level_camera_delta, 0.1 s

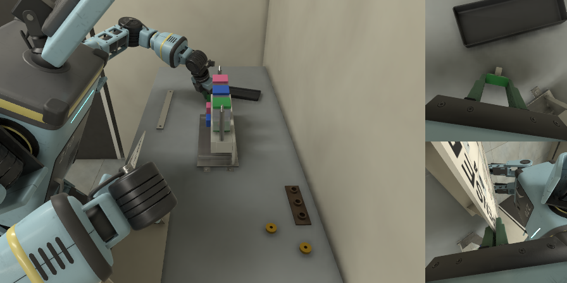R -179 443 390, -41 71 57, -87 -50 -1, 3. L -15 656 1194, 25 94 25, 70 0 -72, 43. Base. Camera 690, 0 60 80, 100 0 0

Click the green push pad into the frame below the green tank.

R500500500500500500497 L482483477500507501490 B500500500
